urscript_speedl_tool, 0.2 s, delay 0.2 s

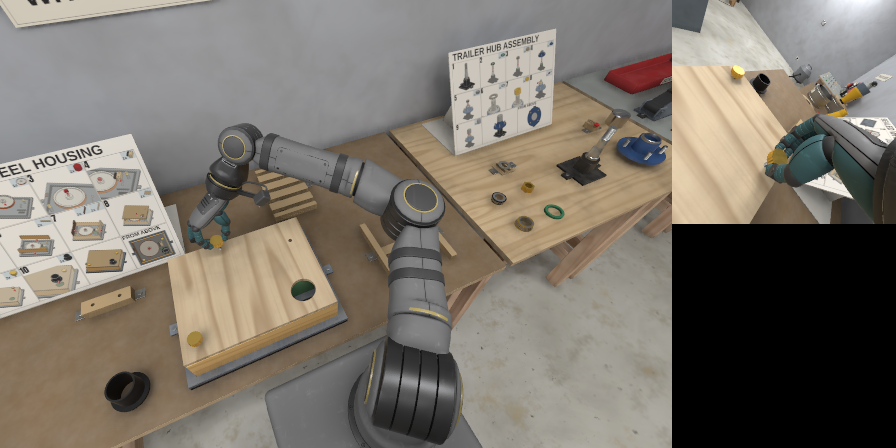R -244 540 395, -1 100 0, -83 0 -56, 18, tips 14 24 104, 17 55 106, 4 54 105. Base. Camera 1483, 0 78 63, 100 0 0

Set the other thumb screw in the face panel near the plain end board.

speedl(in_tool([0.100, -0.168, 0.011, -0.03, -0.03, -0.68]), a=5)
rq_move(246)
set_thumb([0.000, 0.000, 0.000])
set_index([0.000, 0.000, 0.000])
set_middle([0.000, 0.000, 0.000])
set_base([0.000, 0.000, 0.00])
